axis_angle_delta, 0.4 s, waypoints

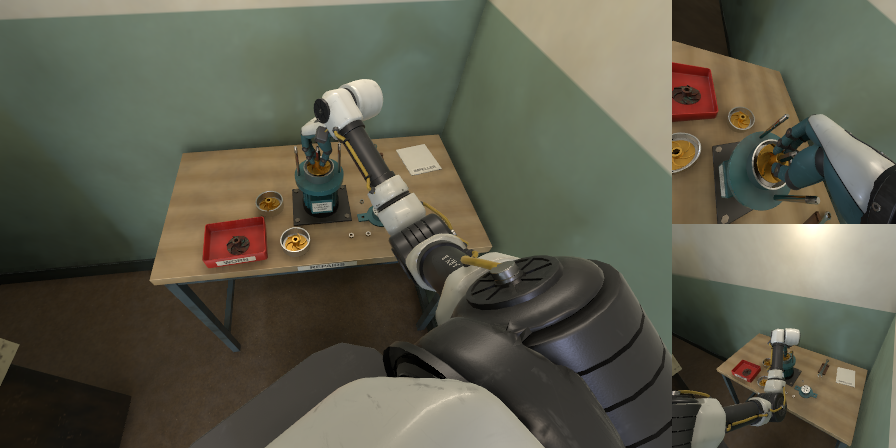R 568 -367 186, 0 0 -100, 95 31 0, 9, tips 16 31 124, 25 55 125, 6 56 126, -10 42 56, -22 42 51. Base. Head -36 54. Camera 53 -48 732, 47 -35 -81, -59 -81 0

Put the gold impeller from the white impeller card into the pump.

position: 0.1 0.0 -2.1; rotation: -0.64 -0.67 -0.37 0.1; gripper: 0.0; thumb: 0.0 2.0 -0.7; index: -0.2 -0.6 -0.3; middle: 0.0 -1.1 -0.6; ring: 0.0 -0.1 0.0; little: 0.1 -0.1 0.1
base: 0.0 0.0 0.0
